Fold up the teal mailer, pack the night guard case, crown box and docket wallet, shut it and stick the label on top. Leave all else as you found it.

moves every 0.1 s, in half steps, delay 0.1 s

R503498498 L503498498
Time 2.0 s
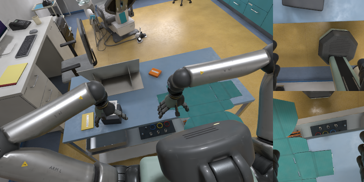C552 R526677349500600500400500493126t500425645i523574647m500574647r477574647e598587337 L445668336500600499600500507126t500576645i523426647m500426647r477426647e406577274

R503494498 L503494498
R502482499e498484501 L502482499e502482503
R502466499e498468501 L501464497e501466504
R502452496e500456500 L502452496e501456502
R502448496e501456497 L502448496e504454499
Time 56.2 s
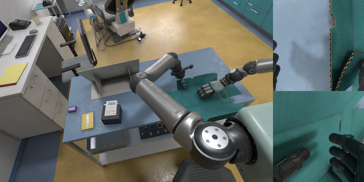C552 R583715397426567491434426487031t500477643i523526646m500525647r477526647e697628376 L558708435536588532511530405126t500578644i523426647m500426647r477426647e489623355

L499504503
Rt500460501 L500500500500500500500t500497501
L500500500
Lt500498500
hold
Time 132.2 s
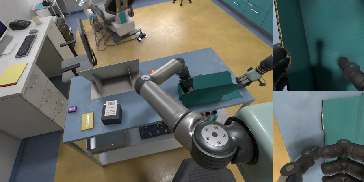C552 R653719413456590495411456489000t500502643i523511609m500511608r477511608e718615361 L573717415545589510486518403065t500542645i523460647m500460647r477460647e493629356

R499498498t500498502 Lt500503501i500501500
Rt500497502 Lt500498499i500499500
hold
Lt500498499
Rt500497501 L498504497t500498499
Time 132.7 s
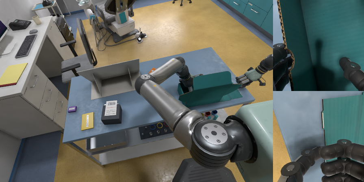C552 R653719414456590495411456489000t500501645i523511609m500511608r477511608e718614361 L573716416545589509486517402067t500544646i523460647m500460647r477460647e493629357

R495500496 L497518495
R490500492 L495528493
R487502492 L494530495
R487502495499500498500 Lt500500501
R486502497 Lt500501502
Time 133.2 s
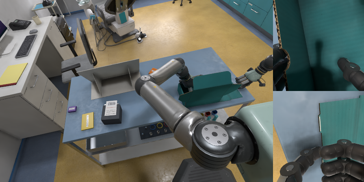C552 R651719412456590495411456489000t500499645i523511609m500511608r477511608e718614361 L573717415546588509486517402063t500540643i523459646m500460647r477460647e493630356

R486502497 Lt500502502
R485502496 Lt500502503
R483502497t500499501 Lt500502503
R483502497t500500501 Lt500503503
Rt500502500
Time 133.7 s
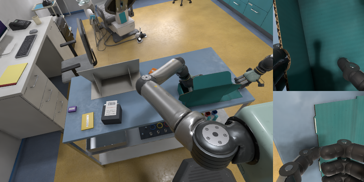C552 R650718412457590495410457490000t500497646i523511609m500511608r477511608e717614362 L573717415545589507486515402063t500541644i523459646m500460647r477460647e494630357

hold
Rt500504499 Lt500503502
Lt500504502
R486498497t500505499
R485490496t500506499
R483482497t500507498 Lt500504501
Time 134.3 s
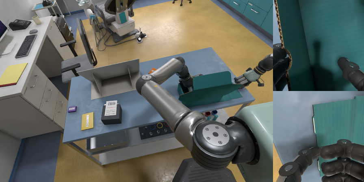C552 R649718412457590495410457490000t500495647i523511609m500511608r477511608e717614362 L573717415545589507486515402064t500541645i523459646m500460647r477460647e494630357

R481474496
R476466497t500511495
R473464496t500513494
R466464496t500515493
R462464497t500516492 Lt500504501
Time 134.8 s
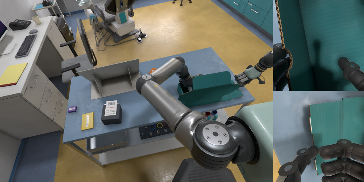C552 R647710411458591495410458490003t500491649i523511609m500511608r477511608e718612361 L572717415545589507486515402064t500542645i523459646m500460647r477460647e494630357

R456468496t500518492
R456474496t500518491
R463490496t500517491
Rt500511494
R493506500t500506496
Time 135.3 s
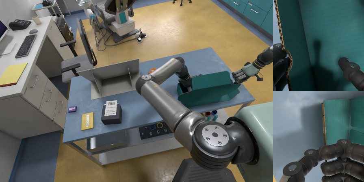C552 R640703410457590495410457489000t500509640i523511609m500511608r477511608e717609362 L572717415545589507485515402065t500542645i523459646m500460647r477460647e494629357

Rt500503499
Rt500494504
R500498500t500489507
R507492500t500488507e503488498
R518484502
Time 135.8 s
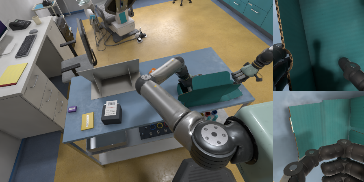C552 R640704410457590495411456489000t500507642i523511609m500511608r477511608e717609362 L572717415545589507485515402065t500543645i523459646m500460647r477460647e494629357

R525480505
R525482505498500501500
R519478506498500508500
R510476508498500516500
R504474509497500524500 Lt500503502
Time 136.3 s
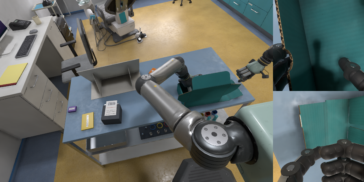C552 R646698412453588494413453490000t500501645i523511609m500511608r477511608e720607359 L572717415545589507485515402065t500543645i523459646m500460647r477460647e494629357

R498472511496500529500
R496470512495500532500
R493470512496500534500
R495470513496500534500
R495470513495500535500
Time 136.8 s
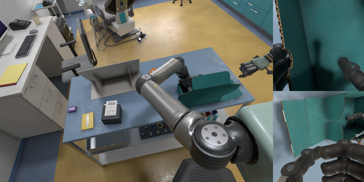C552 R644690415430571492429430491000t500500645i523511609m500511608r477511608e724610354 L572717415545589507485515402065t500542645i523459646m500460647r477460647e494629357

R493470512495502535500
R495472511495502532500
R497480507499500523500
R498492504500500510500
Lt500503501
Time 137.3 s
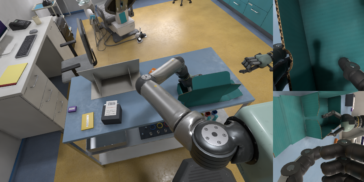C552 R643683417414550490450414494000t500500645i523511609m500511608r477511608e726615351 L572717415545589507485515402065t500542645i523459646m500460647r477460647e494629357

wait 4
R499502498
hold
hold
R500500500 Lt500502501
hold
Rt500498501i500501502m500500503r500500503
Rt500483505i500507516m500506517r500506517 Lt500502502
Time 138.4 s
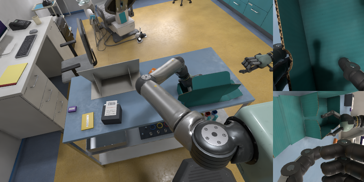C552 R643683417414550490450413494000t500500645i523511609m500511608r477511608e726616351 L572717415545589507485515402065t500542645i523459646m500460647r477460647e494629357

Rt500462508i500528535m500528535r500528535
Rt500440504i500552536m500552536r500552536
Rt500442497i500555521m500555521r500555521
Rt500456493i500538505r500538505
Rt500474493
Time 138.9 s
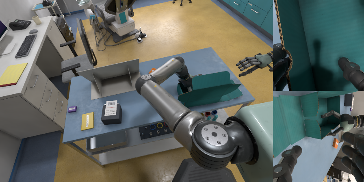C552 R643683417414550490450413494087t500452653i523556648m500557648r477557649e726616351 L572717415545589507485515402064t500542645i523459646m500460647r477460647e494629357

Rt500485495i500506499m500506499r500506499
Rt500492497
R497510499
R492538498t500498499
R488562496
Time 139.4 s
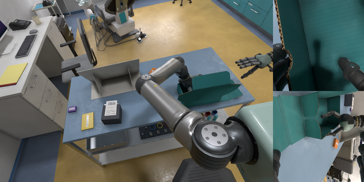C552 R643684417414550490450413494126t500425646i523574647m500574647r477574647e726616352 L572717415545589507485515402064t500542645i523459646m500460647r477460647e494629357

R489572498
R489566498e482522517
R478550496
R465534495
R452518494
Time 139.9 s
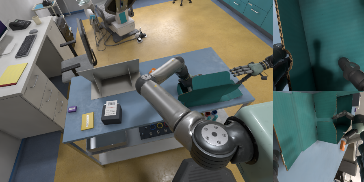C552 R639700416414550489451413494126t500425645i523574647m500574647r477574647e722622356 L572717415545589507485515402064t500542645i523459646m500460647r477460647e494629357

R447506493
R449502493
R452500494
R458496495
R463488496
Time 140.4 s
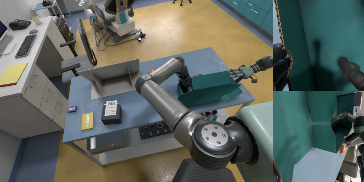C552 R628703415414550490450414494126t500425645i523574647m500574647r477574647e719625359 L572717415545589507485515402064t500542645i523459646m500460647r477460647e494629357

R471474496
R474464498
R474456498
R469454497e497482507
R466458496t500505502
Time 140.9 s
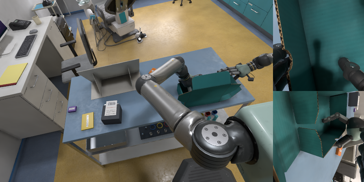C552 R619695414414551490450414494126t500421643i523574647m500574647r477574647e719624360 L572717415545589507485515402064t500542645i523459646m500460647r477460647e494629357

R463462496
R459466497t500506503
R458470495
R458476495t500505502
R466484496
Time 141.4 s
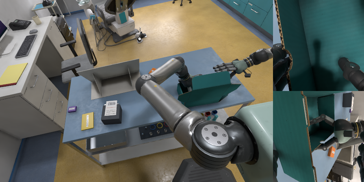C552 R609685413414551490450414494126t500423645i523574647m500574647r477574647e717620362 L572717415545589507485515402064t500542645i523459646m500460647r477460647e494629357

R480490499
R491496501t500503501
hold
Rt500502501
R500500500t500501501 Lt500503501
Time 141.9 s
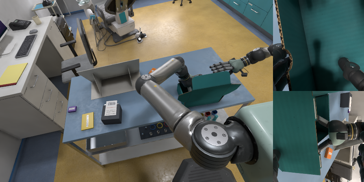C552 R604683412414550490450414494126t500426646i523574647m500574647r477574647e715620363 L572717415545589507485515402064t500542645i523459646m500460647r477460647e494629357

hold
R510502500t500502500i500497500m500497500r500497500
R538504506t500505499i500494500m500494500r500493500
R563500508t500508499i500491500m500491500r500491500
R572486509t500510499i500490500m500490500r500490500
R569474509t500509499i500489499m500489499r500490499e525478476
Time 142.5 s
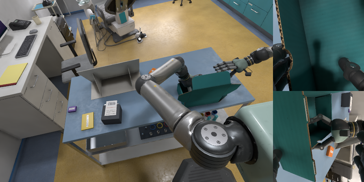C552 R612683413414550490450413494120t500430646i523568647m500568647r477567647e719620360 L572717415545589507485515402065t500542645i523459646m500460647r477460647e494629357

R562462509t500508500i500489500m500489500r500490500e521470478 Lt500502502
R549466505498500497500t500507500i500489500m500490500r500490500e515476483
R537486504498500494500t500506500i500489500m500490500r500490500e506488491
R527506504500498493500t500507500i500489500m500489500r500489500
R522514504500498493500t500507500i500488500m500489500r500489500
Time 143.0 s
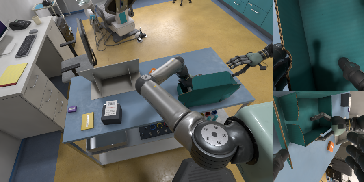C552 R627676415415552490449414495093t500442645i523551647m500552647r477552647e724614354 L572717415545589507485515402064t500542645i523459646m500460647r477460647e494629357

R521516503498498494500t500508500i500488500m500488500r500489500
R521514503498500494500t500509500i500488500m500488500r500489500
R521514503500500493500t500510500i500488500m500488500r500488500
R523514501500500493500t500510500i500489500m500488500r500488500
R523514501501498494500t500510500i500495500m500495500r500495500
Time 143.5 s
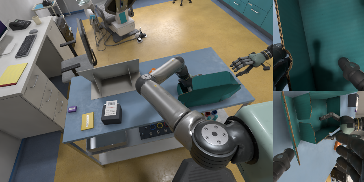C552 R634680415418557489444418494066t500452645i523534647m500535647r477536647e724614354 L572717415545589507485515402064t500542645i523459646m500460647r477460647e494629357

R522514504501498494500t500509500i500496500m500495500r500495500
R522514504500500493500t500510500r500496500 Lt500503501
R521514503500500493500t500511500i500498500
R523516501500500493500t500506499i500496499m500496499r500496499
R523514501498498494500t500501500i500499500m500499500r500499500
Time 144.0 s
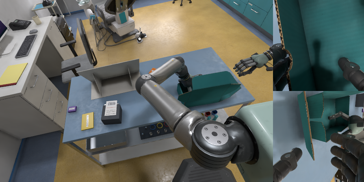C552 R640684416422561489439421494045t500465646i523528647m500528647r477527647e724613354 L572717415545589507485515402065t500542645i523459646m500460647r477460647e494629357

R523514501500498493500t500502500
R521514503500500493500t500506499i500498500m500498500r500498500
R521514503500500493500t500517495i500492498m500492498r500492498
R523514501498500494500t500502500i500501500m500501500r500501500
R523514501498500494500t500499500
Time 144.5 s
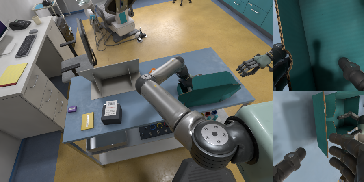C552 R647688417426566488434425494034t500473644i523524646m500524646r477524646e724612355 L572717415545589507485515402065t500542645i523459646m500460647r477460647e494629357

R523514501500498493500
R518512502501498494500t500497501
R509506503501500497500
hold
hold
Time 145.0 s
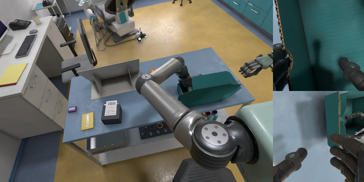C552 R652692417429569487431428493038t500472645i523527647m500527647r477527647e723612355 L572717415545589507485515402065t500542645i523459646m500460647r477460647e494629357

R492530498500500507500 Lt500502502
R483560497500500514500
R479568497501502516500e492538510
R474554498502502513500 Lt500503502
R465532495501502509500
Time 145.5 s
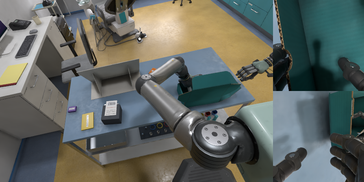C552 R649701417424563488437423493038t500472645i523527647m500527647r477527647e722617357 L572717415545589507485515402064t500542645i523459646m500460647r477460647e494629357

R452512494501502504500
R447502493499500503500
R449496493501500504500
R452494494500502507500
R452492494501502509500
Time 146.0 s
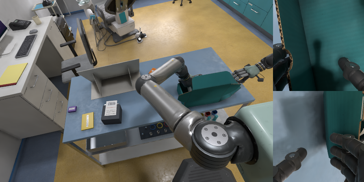C552 R637705415420559488441419494038t500471645i523527647m500527647r477527647e720622359 L572717415545589507485515402065t500542645i523459646m500460647r477460647e494629357

R452492494501502509500
R452490494500500510500
R452492494500500510500
R452496494498500508500
R449500493500500507500
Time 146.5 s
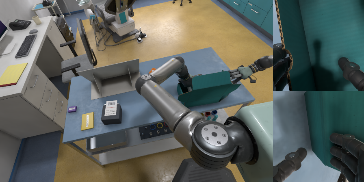C552 R624703414415552489449414494038t500471645i523527647m500527647r477527647e718626360 L572717415545589507485515402065t500542645i523459646m500460647r477460647e494629357

R451502495500502507500
R449502493e483512514 Lt500502501
R452502494e481504518
R452500494501500494500
R452502494501498487500
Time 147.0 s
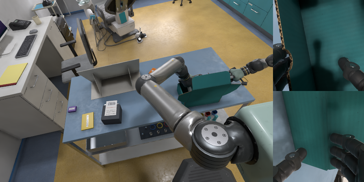C552 R612703412413548489453412495038t500471645i523527647m500526646r477527646e715629363 L572717415545589507485515402065t500542645i523459646m500460647r477460647e494629357

R462506494499496474500
R476506497498496465500 Lt500503501
R479504497499496462500
R479506497499496460500
R480508499499494460500r500499500
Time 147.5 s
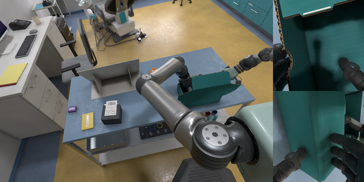C552 R605703412424563488437423494039t500471645i523527647m500527647r477528647e707623370 L572717415545589507485515402065t500542645i523459646m500460647r477460647e494629357

R482510498499494462500
R482510498497496461500t500504500i500498500m500498500r500498500
R482510498497496461500t500506499i500497499m500497499r500497499e417462542
R483512497497496461500e409462537
R484512498499496462500m500499500r500498500
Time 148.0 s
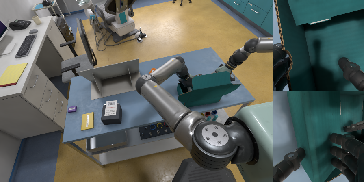C552 R602705412455588485412453492039t500470645i523526646m500526646r477528646e690613380 L572717415545589507485515402065t500542645i523459646m500460647r477460647e494629357

R484512498499494462500m500499500 Lt500502502
R484512498499494462500
R484512498497496463500t500507499
R487512499498498465500t500508499i500499500m500499500r500498500
R490510500499498477500t500510498
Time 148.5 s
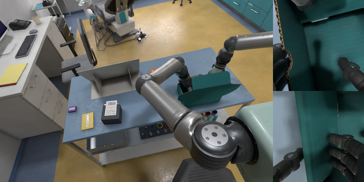C552 R601707411489598482401487489038t500469645i523524646m500525646r477527646e665606387 L572717415545589507485515402064t500542645i523459646m500460647r477460647e494629357

Rt500511498i500498500m500498500
Rt500512498r500498500
Rt500513497m500498499
R494506499t500514497i500498500m500498499r500497499
R496514498500498500500r500496499
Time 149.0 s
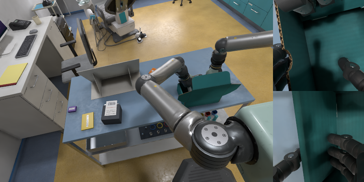C552 R601708411500598482401497489036t500470645i523523646m500523646r477526646e656605387 L572717415545589507485515402064t500542645i523459646m500460647r477460647e494629357

R499524498503498501500t500514497m500498500
R502530499504500499500t500514496i500498499r500496499
R504528499506500498500t500514496m500498500
R503524498t500516496i500496499m500495499r500496500
R502520499502500499500i500496500m500494499r500495500 Lt500503501
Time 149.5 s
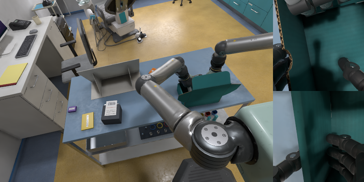C552 R602712412501599485401500488029t500475643i523520645m500521645r477523645e657607387 L572717415545589507485515402064t500542645i523459646m500460647r477460647e494629357

R500514500t500514496i500496499m500493498r500495499
Rt500514496i500495499m500493499r500494499
R499508498t500515495i500495499m500493498r500494499
R500508500t500516495i500495499
Rt500517495i500495499m500493498r500494499
R502510499t500517494i500494498m500492498
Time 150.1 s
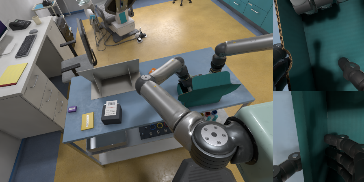C552 R603714411502599486401500488022t500478643i523517645m500518645r477520645e657608387 L572717415545589507485515402064t500542645i523459646m500460647r477460647e494629357

Rt500518494r500493498
Rt500518493i500493498m500491497
R500510500
Rt500520493i500492498m500490497r500492498
hold
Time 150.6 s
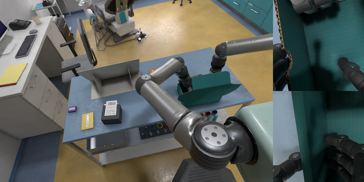C552 R603714412502599486401500488021t500479643i523517645m500518645r477519645e657608387 L572717415545589507485515402064t500542645i523459646m500460647r477460647e494629357

R500510500499500506500t500521492i500492497m500490497r500491498 Lt500504502
R503508501498500516500
R504508499497500521500t500522491i500491497m500489497
R504510499496502522500r500491497e551508497
R503508501495502525500t500521491i500489496m500488496r500490496e554510494
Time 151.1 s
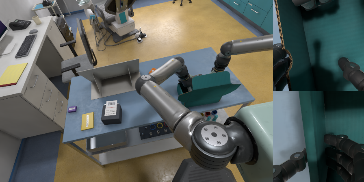C552 R604714412491599485401490489017t500482642i523516645m500517645r477518646e664609387 L572717415545589507485515402064t500542645i523459646m500460647r477460647e494629357

R502508499495502525500e556518493
R502508499497500524500t500520492i500486495m500485495r500489497
R499506498496500527500t500520492i500486495m500486495r500489497
R496504498497500521500i500487495m500487495r500489496
Rt500518492i500487494m500488495
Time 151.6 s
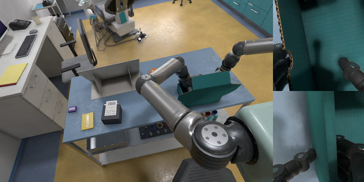C552 R606715412470594483406468491004t500489640i523511644m500511644r477510644e679612384 L572717415545589507485515402065t500542645i523459646m500460647r477460647e494629357

Rt500518492r500491496
Ri500486494r500490496 Lt500503501
hold
R492504498499500496500
R489506498502498482500
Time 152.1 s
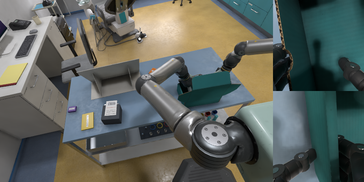C552 R606715412469594483406467491004t500489640i523511644m500510644r477510644e681613383 L572717415545589507485515402065t500542645i523459646m500460647r477460647e494629357

R489508498504496471500
R489510498503496469500
R489514498503496469500 Lt500502502
R490516500504498471500t500522488i500491496m500491496r500492496
R490520500505498475500
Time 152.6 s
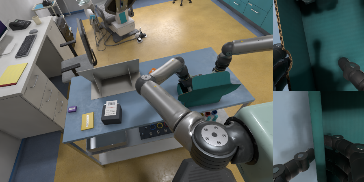C552 R605715412495599485401493489004t500488641i523509643m500509643r477509643e665609387 L572717415545589507485515402064t500542645i523459646m500460647r477460647e494629357

R492524498503496479500
R492528498500498483500 Lt500504501
R493532500500498486500
R493532500501498487500
R494532499
